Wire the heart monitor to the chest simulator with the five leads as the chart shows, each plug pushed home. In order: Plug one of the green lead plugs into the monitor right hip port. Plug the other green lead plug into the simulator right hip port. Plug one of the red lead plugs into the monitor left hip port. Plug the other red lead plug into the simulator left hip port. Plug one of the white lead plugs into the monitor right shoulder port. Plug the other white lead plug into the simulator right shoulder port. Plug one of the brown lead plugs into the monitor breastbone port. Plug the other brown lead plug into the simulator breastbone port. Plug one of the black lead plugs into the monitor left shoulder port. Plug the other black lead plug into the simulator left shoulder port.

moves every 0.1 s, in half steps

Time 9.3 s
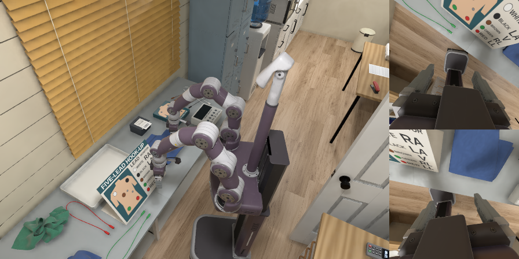C545 R481801530501600500508500600094e529695515 L470786442500600500508500600094e519685423

R502498499 L502498499
B500500497
B502499489
B504497477
B506495466
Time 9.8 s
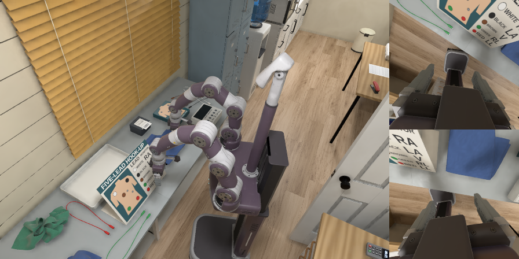C545 R484801534501600500513500599094e530695517 L468786447500600500513500599094e517685426

B507494456
B508493446
B509492438
B511491431
B512491426
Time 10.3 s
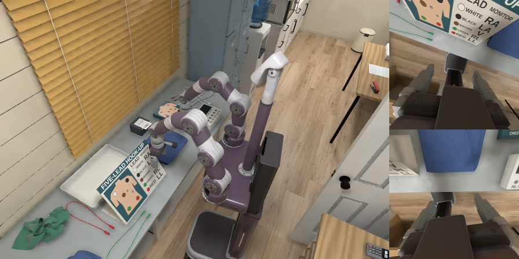C545 R499801557501600500534500594094e539695529 L464786475501600500534500594094e508685442

B512490422
B512489420
B512489419
B512490421
B512490424
